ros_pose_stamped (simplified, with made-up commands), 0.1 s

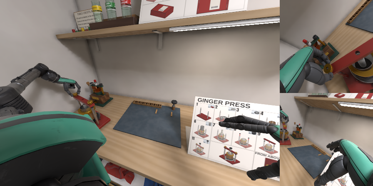R 375 1 272, -4 64 -77, 49 68 54, 96, tips 15 -12 123, 21 106 124, 4 106 125, -13 107 122, -28 104 102. L 161 825 224, 1 0 -100, -98 -20 -1, 25, tips 15 -26 125, 23 -66 125, 6 -65 125, -10 -42 56, -22 -41 51. Base. Head 46 26. Camera 98 67 527, 59 64 -48, 71 -70 -5
right_pose: {position: {x: 0.3747, y: 0.0014, z: 0.2715}, orientation: {x: -0.233, y: -0.911, z: -0.324, w: 0.106}}
right_gripper: {position: 0.0960}
right_thumb: {thumb_x: 0.0149, thumb_y: -0.0120, thumb_z: 0.1231}
right_index: {index_x: 0.0211, index_y: 0.1057, index_z: 0.1242}
right_middle: {middle_x: 0.0040, middle_y: 0.1063, middle_z: 0.1253}
right_ring: {ring_x: -0.0125, ring_y: 0.1067, ring_z: 0.1216}
right_little: {little_x: -0.0282, little_y: 0.1044, little_z: 0.1022}
left_pose: {position: {x: 0.1610, y: 0.8247, z: 0.2239}, orientation: {x: -0.775, y: 0.632, z: -0.003, w: 0.002}}
left_gripper: {position: 0.0247}
left_thumb: {thumb_x: 0.0155, thumb_y: -0.0260, thumb_z: 0.1249}
left_index: {index_x: 0.0233, index_y: -0.0663, index_z: 0.1252}
left_middle: {middle_x: 0.0060, middle_y: -0.0652, middle_z: 0.1250}
left_ring: {ring_x: -0.0097, ring_y: -0.0417, ring_z: 0.0561}
left_little: {little_x: -0.0221, little_y: -0.0409, little_z: 0.0511}
base: {forward: 0.0000, left: 0.0000, turn_left: 0.000}
head: {pan: 0.799, tilt: 0.452}

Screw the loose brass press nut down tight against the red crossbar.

right_pose: {position: {x: 0.3744, y: 0.0006, z: 0.2717}, orientation: {x: -0.233, y: -0.911, z: -0.325, w: 0.106}}
left_pose: {position: {x: 0.1603, y: 0.8239, z: 0.2235}, orientation: {x: -0.851, y: 0.525, z: 0.002, w: -0.002}}
left_gripper: {position: 0.0268}
left_thumb: {thumb_x: 0.0155, thumb_y: -0.0259, thumb_z: 0.1239}
left_index: {index_x: 0.0230, index_y: -0.0684, index_z: 0.1252}
left_middle: {middle_x: 0.0060, middle_y: -0.0682, middle_z: 0.1251}
left_ring: {ring_x: -0.0100, ring_y: -0.0422, ring_z: 0.0560}
left_little: {little_x: -0.0220, little_y: -0.0405, little_z: 0.0517}
head: {pan: 0.797, tilt: 0.450}
